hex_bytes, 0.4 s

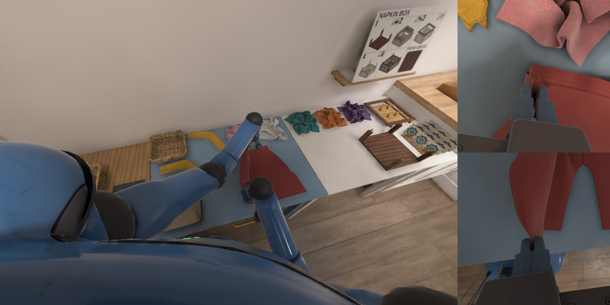R 86 716 245, -7 97 22, 96 1 27, 4. L 94 742 543, -8 99 12, 96 5 26, 8. Base. Camera 1617, 0 83 56, 100 0 0

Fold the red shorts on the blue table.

8038687CB800800800FFF8078687E884A803805F3C800800800
